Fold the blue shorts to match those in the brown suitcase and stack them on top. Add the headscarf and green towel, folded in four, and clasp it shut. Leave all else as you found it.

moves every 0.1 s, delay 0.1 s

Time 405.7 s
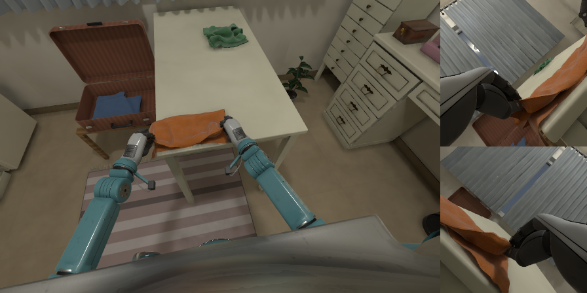C558 R504640358472572564471431566000t514545622i521556625m504553623e561613250 L437640344507572569492569428000t516456623i522445625m505448623e422611224 E490558

R505504497 L497504496
R504504497 L497504496
R504505498 L497505497
R504505499 L497505498
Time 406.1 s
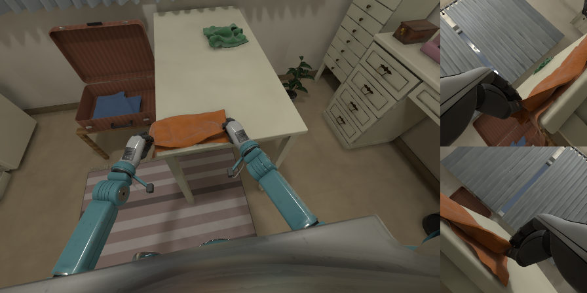C558 R506642356472572564471431566000t514545622i521556625m504553623e562613248 L435642342507572569492569428000t516456623i522445625m505448623e421611222 E490558

R503505499 L497505499
R503505499 L498506499
R503505500 L498506500
R502505502 L498505502
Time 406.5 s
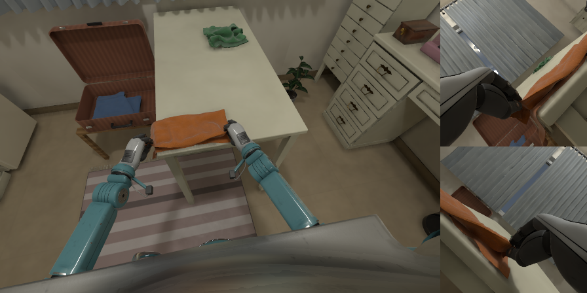C558 R507644356472572564471431566000t514545622i521556625m504553623e562613248 L434644342507572569492569428000t516456623i522445625m505448623e419610223 E490558

R500505504 L498505503
R499504505 L498505504
R500504504 L498504504
hold
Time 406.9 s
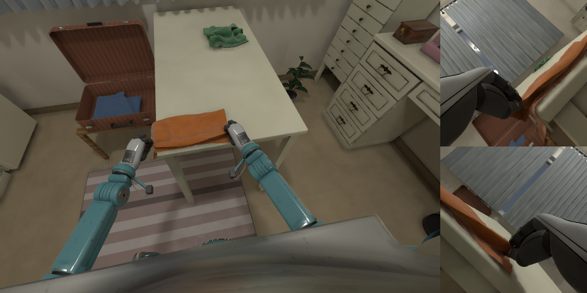C558 R507646358472572564471431566000t514545622i521556625m504553623e561613249 L433646344507572569492569428000t516456623i522445625m505448623e419610225 E490558

L500501500
R500500500
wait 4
R500498499 L500499499
R500496498t505526486i499479490m500494497 L499497498t504473485i498520490m499507496
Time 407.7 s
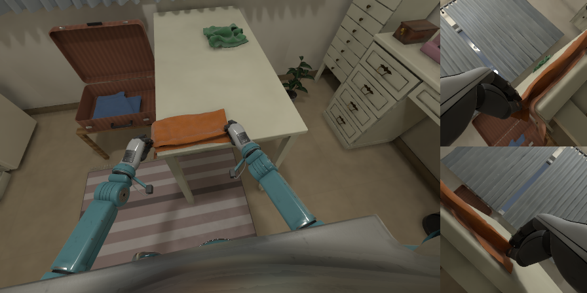C558 R507646358472572564471431566000t514545622i521556625m504553623e561613249 L433646343507572569492569428000t516456623i522445625m505448623e419610225 E490558

R501496497500499500500t503508496i500493496m500502500 L499496497t501491495i499507496m499498499
R502496497t501494501i500501500m500504502 L500496496t500504501i500500499m499496502
R502497496t501485503i500509501m500511503 L500497496t500514502i500492500m500489502
R501497495t501487503i500505501m500507502 L500497496501500499500t500511502i500495501m500494502
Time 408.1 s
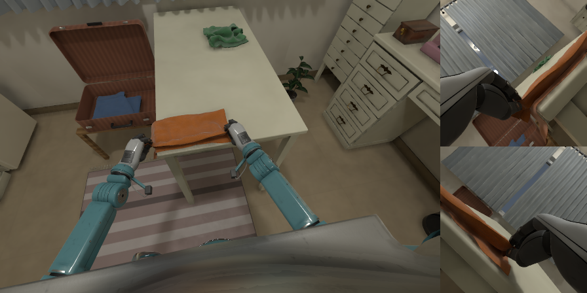C558 R508644357472572563471431566000t515542622i521557625m504556624e563613248 L433645342507572569492569428000t515458623i521444625m504444624e418610223 E490558

R501497495t500486502i500509501m500509501 L500498495t500514501i500491501m500492501
R502498496t500497500i500501500m500501500 L500498494500500500500t500504500i500498500m500499500
R502499495t500495500i500505500m500505500 L500498495t500506500i500494500m500494500
R502499495t500499500i500501500m500501500 L500498495t500501500i500498500m500498500
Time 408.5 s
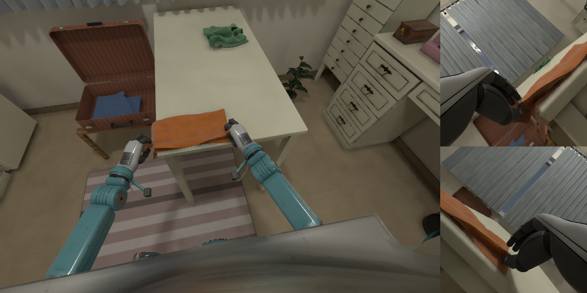C558 R509643355472572563471431566020t515529625i521564626m504564625e565613246 L433644340508572569492570429018t515470624i521437625m504437625e418610220 E490558

R502498495t500496500i500505500m500505500 L500498495t500505500i500495500m500495500
R501498495t500498500i500501500m500501500 L501498495t500502500i500498500m500498500
R501498495t500496500i500504500m500504500 L501498495t500504500i500496500m500496500
R502498495t500498500i500501500m500501500 L500498495i500498500m500498500
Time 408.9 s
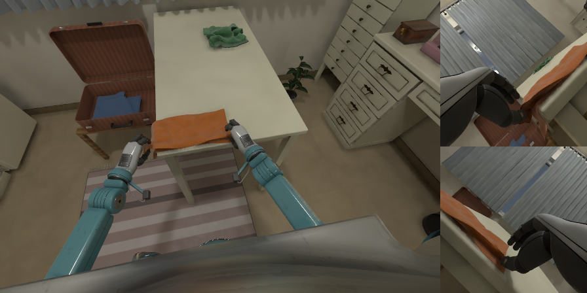C558 R509642353472572563471431566026t515526625i521568626m504568625e565613245 L433643338508572569492570429026t515474624i521433625m504433625e418610218 E490558

R502498495t500497500i500503500m500503500 L500498495t500503500i500498500m500498500
R501497496 L500497495i500498500m500498500
R501497496 L500496496
R501497496t500499500i500501500m500501500 L500496496t500501500
